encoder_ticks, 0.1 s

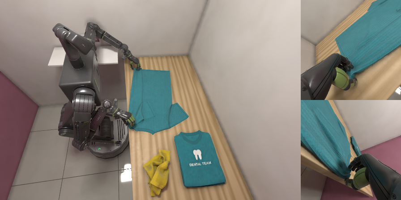R joints -20 21 -46 141 -62 -96 39, 269 -213 31, 19 -50 -85, 93 -20 32, 31, tips 15 24 124, 21 70 126, 4 70 125, -13 70 122, -28 72 109. L joints 100 91 -127 115 74 -29 14, 382 377 29, -4 -8 -100, -95 30 2, 31, tips 15 -24 124, 21 -70 125, 4 -70 125, -13 -70 122, -28 -72 109. Torso joints 404. Base. Camera 269 -676 1020, 16 54 -82, 98 -19 7
1816,2288,1529,3658,1341,950,2493,31,15,24,124,21,70,126,4,70,125,-13,70,122,-28,72,109,3181,3086,598,3357,2887,1719,2203,31,15,-24,124,21,-70,125,4,-70,125,-13,-70,122,-28,-72,109,404,0,0,2048

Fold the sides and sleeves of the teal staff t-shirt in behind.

1820,2283,1528,3668,1339,944,2479,36,15,21,124,21,73,126,4,72,125,-13,73,122,-28,74,109,3191,3099,616,3369,2901,1691,2192,36,15,-21,124,21,-72,125,4,-72,125,-13,-73,122,-28,-74,109,404,0,0,2048
